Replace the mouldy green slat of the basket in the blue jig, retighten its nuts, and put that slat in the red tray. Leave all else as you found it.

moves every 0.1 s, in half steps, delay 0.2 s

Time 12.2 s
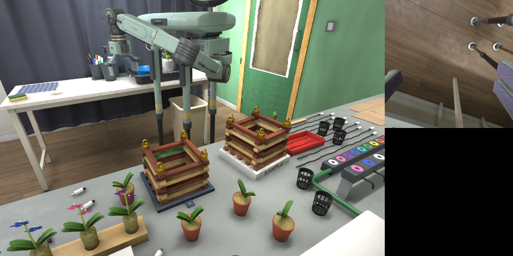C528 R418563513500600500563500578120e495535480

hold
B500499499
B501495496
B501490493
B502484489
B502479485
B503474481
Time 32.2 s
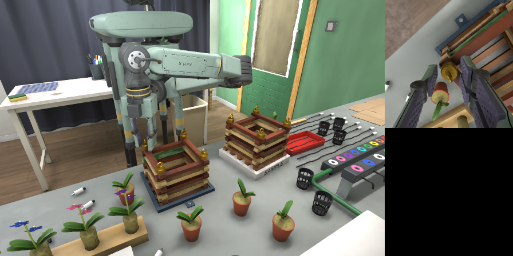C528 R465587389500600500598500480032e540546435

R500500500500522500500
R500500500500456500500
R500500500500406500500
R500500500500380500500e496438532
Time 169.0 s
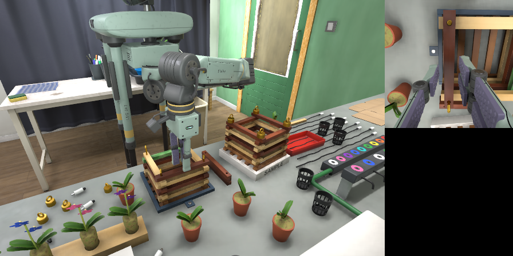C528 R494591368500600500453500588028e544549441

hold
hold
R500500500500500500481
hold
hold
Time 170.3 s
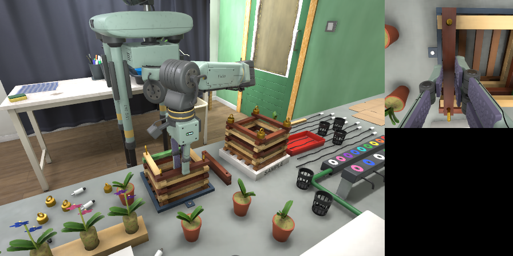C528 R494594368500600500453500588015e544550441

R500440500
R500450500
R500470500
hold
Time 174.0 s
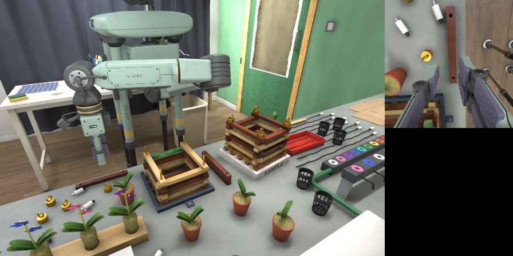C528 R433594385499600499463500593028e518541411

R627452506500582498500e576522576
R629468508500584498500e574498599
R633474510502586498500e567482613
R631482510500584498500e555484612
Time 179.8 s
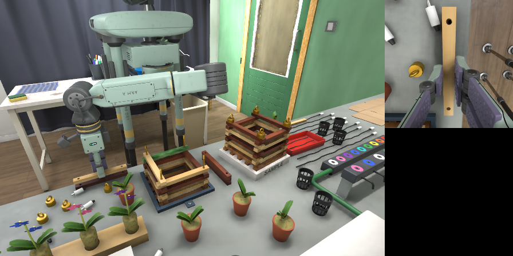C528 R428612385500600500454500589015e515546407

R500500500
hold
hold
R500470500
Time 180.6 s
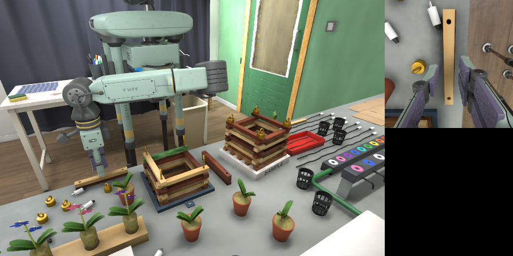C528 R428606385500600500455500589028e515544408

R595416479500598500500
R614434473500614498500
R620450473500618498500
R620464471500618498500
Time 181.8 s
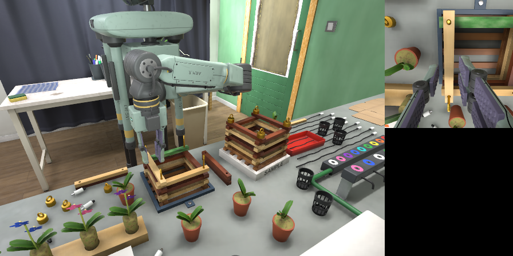C528 R472591375500600500589500546028e540551431

hold
R500500500
hold
R500500500500500500481
R500500500
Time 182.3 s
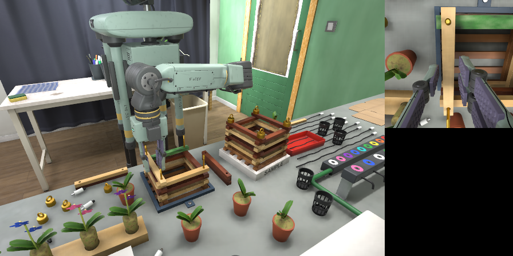C528 R473597375500600500589500547028e540549433

hold
hold
hold
hold
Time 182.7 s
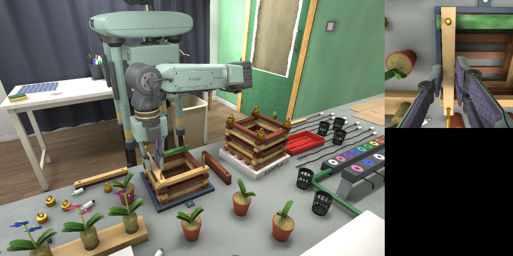C528 R473597375500600500589500547016e540549433

R500500500500500500493
hold
R500496500
R500480500
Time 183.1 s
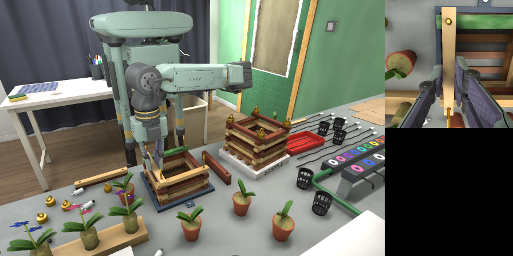C528 R473597375500600500589500547015e540549433

R500460500
R500448500
R500444500
R500450500
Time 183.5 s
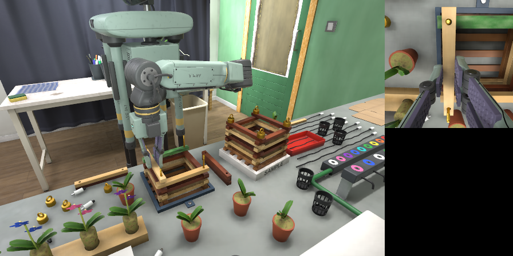C528 R473594375500600500589500547015e540547433

R498460500
R500480500
hold
hold
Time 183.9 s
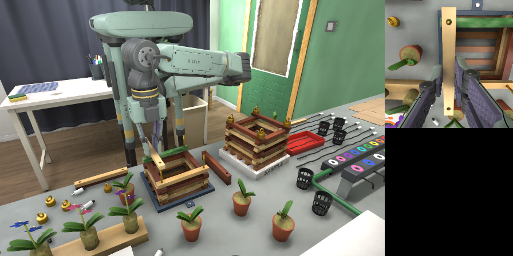C528 R472583375500600500589500547015e538543434

hold
hold
R468498506500480500500
R435494515500458500500
R399488522500428500500
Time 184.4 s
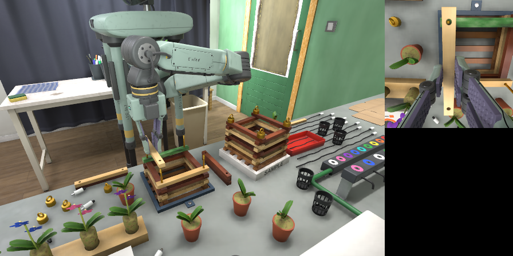C528 R473582375500600500589500547015e538542434

R382488527500402502500
R370494530500386502500e420408476
R376508527500384502500e416418478
R390538524500382502500e427452467
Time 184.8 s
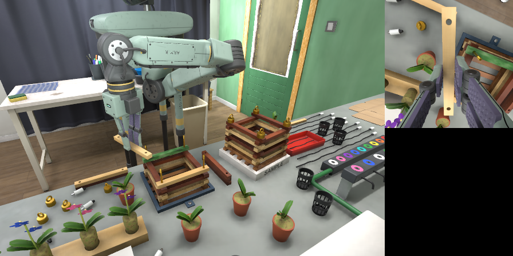C528 R455580379501600500558500582015e529531428

R411570519500388502500e448498452
R439600515500408502500e475552434
R467612509500440502500e501598428
R486602503500468502500e515616437
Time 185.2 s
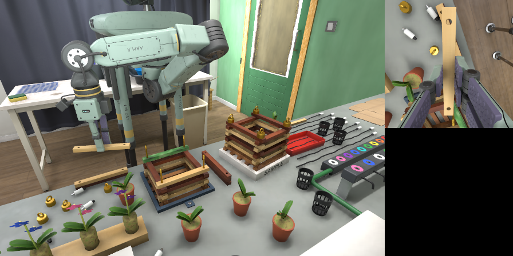C528 R432587384501600500480500598015e514521421

R496580500e514606453
R500548500e510568475
R500528502498500500513
hold
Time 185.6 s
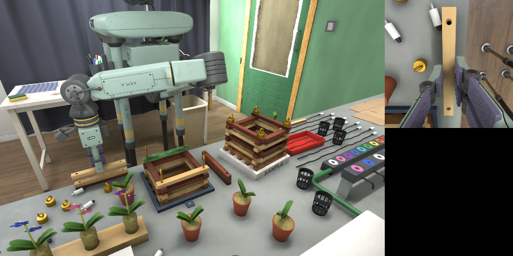C528 R427607385500600501454499589015e514541409

hold
hold
R500500500
hold
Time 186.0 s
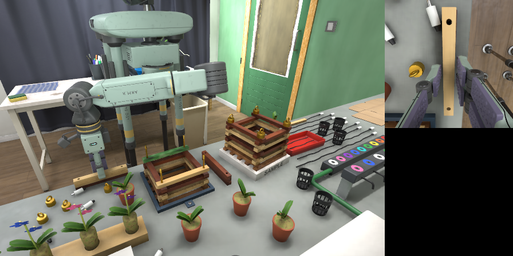C528 R427611385500600500454500589025e515545408

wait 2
R500478500
R502452500
R516420503
R535406507
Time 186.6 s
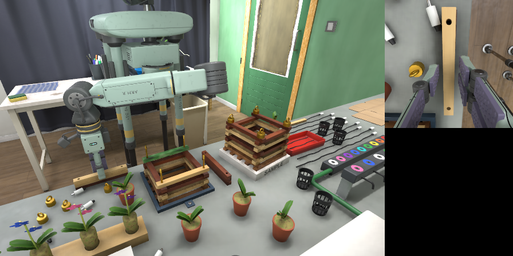C528 R427609385500600500454500589028e515544408

R561406513
R584420518
R602434522
R608448524
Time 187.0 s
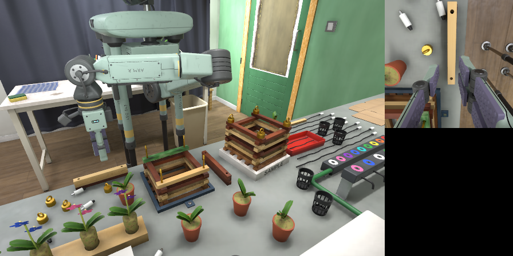C528 R432594386500600499454500589028e520537415

R612458526
R616466527
R614478525
R606494524e549512595
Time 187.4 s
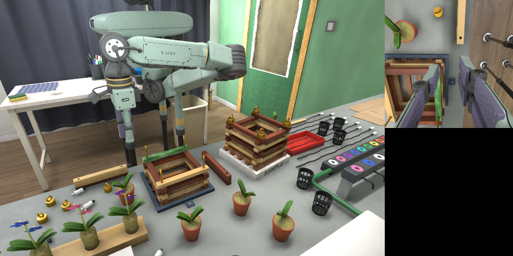C528 R455580391499600499454500589028e535538432

R582520518e536510579
R553546512502498498500e528520554
R525578506
R508600501
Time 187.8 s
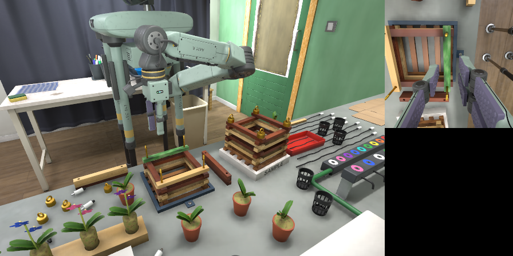C528 R476578396499600499453500589028e545541450

R502590500
R500564500
R498532500
hold
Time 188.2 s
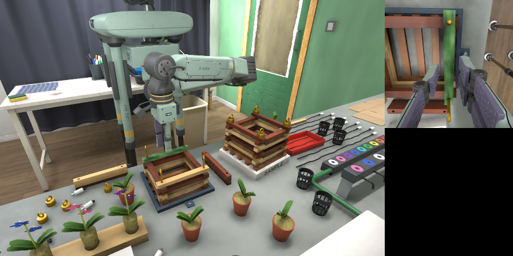C528 R479596397500600500453500588028e549550452

R500500500
hold
hold
hold
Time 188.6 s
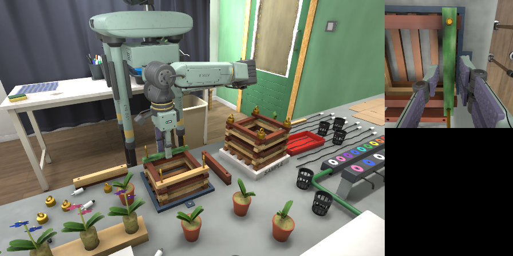C528 R479600397500600500453500588028e549551452

R500500500500500500481
hold
hold
hold
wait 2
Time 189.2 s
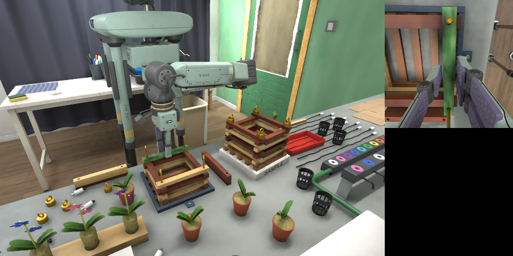C528 R479600397500600500453500588016e549551452

R500500500500500500493
hold
R500486500
R500464500
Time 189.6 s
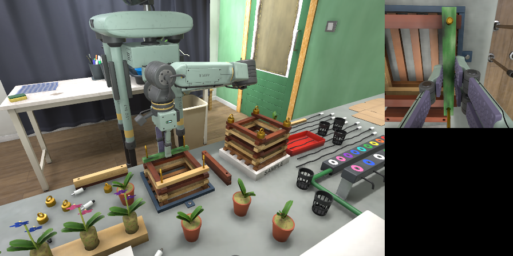C528 R479600397500600500453500588015e549551452

R500444500
R500434500
R500436498
R500446500
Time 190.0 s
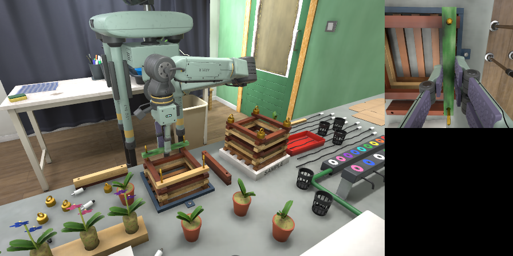C528 R479593397500600500453500588015e548549453

R500464500
R500482500
hold
hold
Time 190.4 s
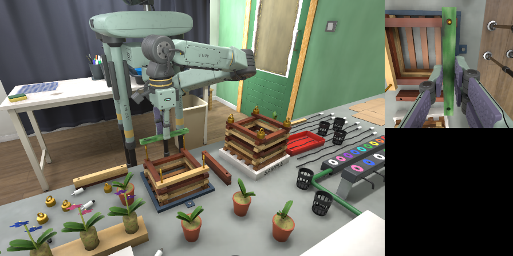C528 R479582397500600500453500588015e547543453

hold
hold
R516478505
R539456511
R572446521500502500500e510476575
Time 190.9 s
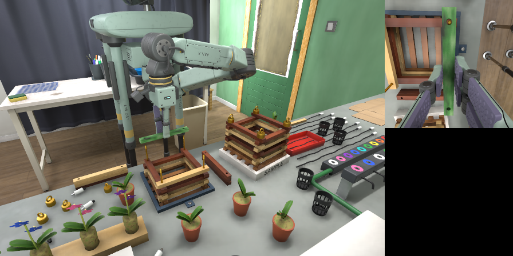C528 R479582397500600500453500588015e547543452

R596452527e511478597
R613460532500502500500e506478610
R617468533e504492600
R621472533500502498500e495486599
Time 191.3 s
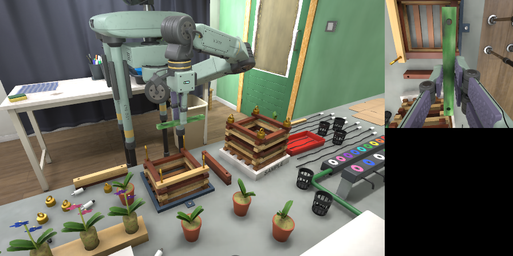C528 R495571401499600500454500589015e548540466

R619476533500502498500e487482591
R623478535502502498500e484482583
R619482535500504498500e489496563
R621484533e484488555
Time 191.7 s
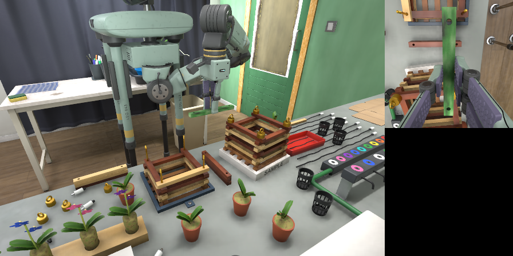C528 R520566408499600500455500589015e548537486

R625484533500502498500e487494545
R623486533e492502529
R623490533500502498500e488490523
R623492535502504498500e489486517
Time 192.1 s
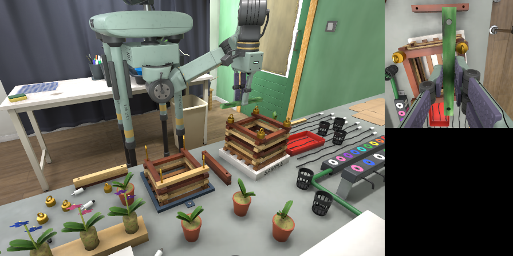C528 R544562415499600500457500590015e545536498

R625490535500504498500e496494504
R623498533
R623506531500502498500
R613514530
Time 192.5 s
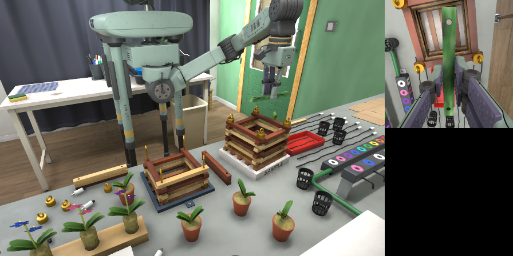C528 R570560423499600499459500591015e544535501

R600522525502502498500
R571532517
R543534507
R516524501
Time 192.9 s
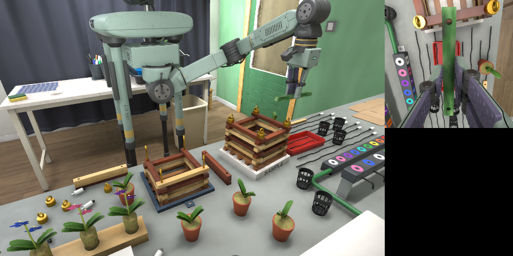C528 R591563429499600500460500592015e546538498

R504510498
hold
hold
R523510508
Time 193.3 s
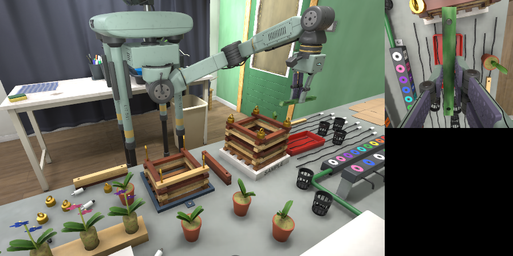C528 R595567430500600500460500592015e547540498

R546520519500498500500
R560538526
R558554524498498498500e506514504
R544580519500496498500e503518516
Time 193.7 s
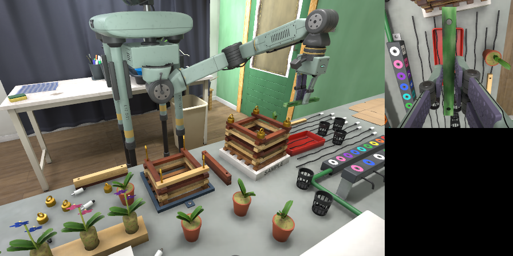C528 R601570432499600500459500591015e548541497

R527602512e504532524
R512618505
R504618502
R498590500
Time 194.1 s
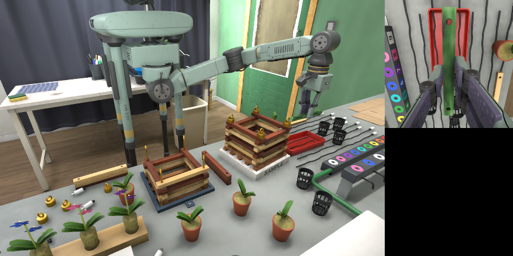C528 R609587435500600500458500591015e549546499

R498562500
R500530498
R500512500
hold
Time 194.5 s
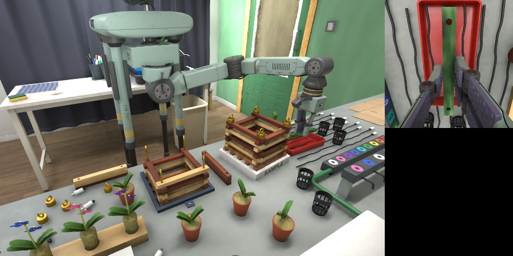C528 R609604435500600500458500591015e550555503

hold
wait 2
R500518500
R498538500
R498548500
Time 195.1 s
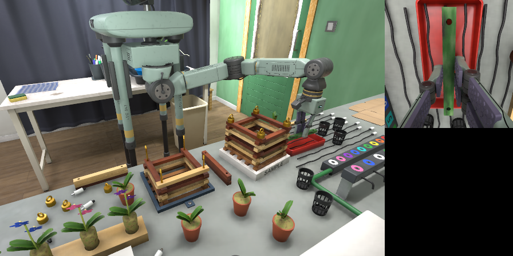C528 R609605435500600500458500591015e550556503

R500542500
R500530500
R500522500498500500513
hold
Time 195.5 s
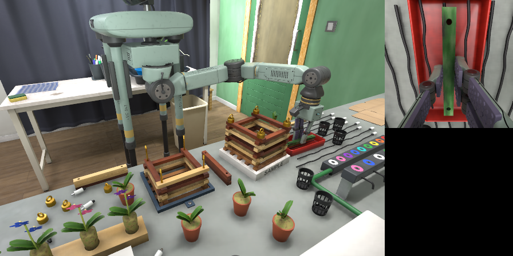C528 R609613435500600500458500591015e550560504

hold
hold
hold
hold
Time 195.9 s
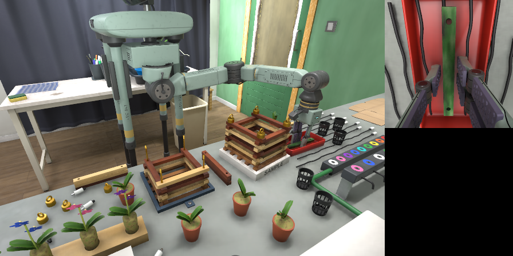C528 R609616435500600499458501591027e550562505

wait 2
R500476500
R500450500502500500500
R500418498
R500404500
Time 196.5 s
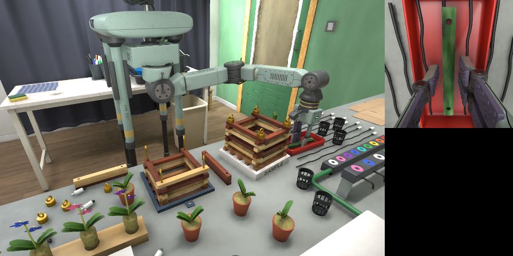C528 R609614435500600499458500591028e550561505

R500392500
R500398504
R505408518
R511426539500498500500
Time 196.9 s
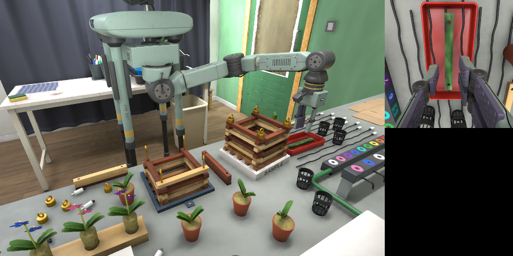C528 R609596435500600500458500591028e549551502

R522446577
R530470606500496500500
R538490628
R536504628500496502500
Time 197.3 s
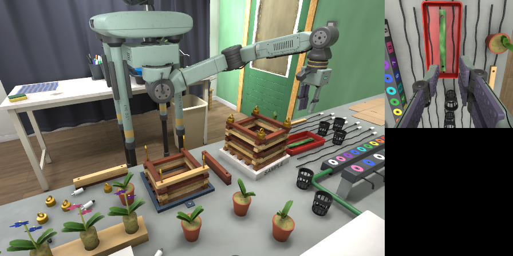C528 R611580443500600500457500590028e547544502

R534518626
R533528620502496500500
R527540594
R519552563
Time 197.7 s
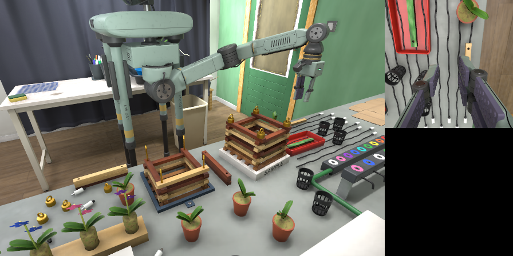C528 R618580469499600500455500589028e544545513

R508566531
R503576512
R500576500
R500572498
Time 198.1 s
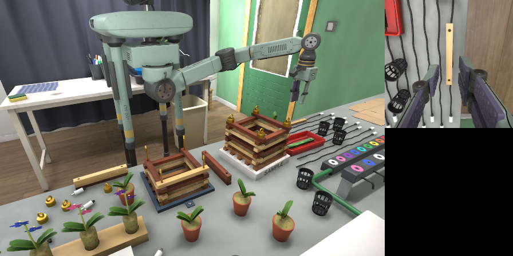C528 R622590484500600500454500589028e542550519

R500558500
R500538498
R500518498
R500506500
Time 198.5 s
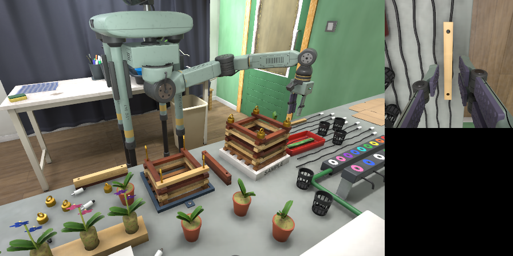C528 R622604484500600500454499589028e542557522

hold
hold
hold
R500526498
R500548498
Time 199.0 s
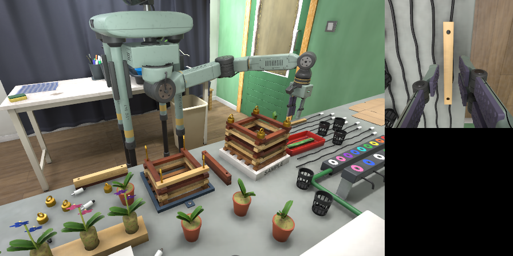C528 R622607484500600500454500589028e542558523

R500556500
R500538500
R500520500
hold
